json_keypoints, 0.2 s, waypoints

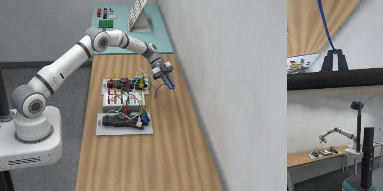R 744 209 175, 38 -69 -62, 92 33 20, 11. Base. Camera 247 -1302 1051, 19 84 -51, 98 -22 1
{"arm": {"points": [698.6, 292.0, 249.6, 729.9, 204.4, 172.2, 758.2, 214.6, 178.2]}, "base": [0.0, 0.0, 0.000]}

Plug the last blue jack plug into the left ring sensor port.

{"arm": {"points": [672.9, 327.6, 280.1, 717.6, 255.8, 194.4, 735.6, 259.8, 202.9]}}
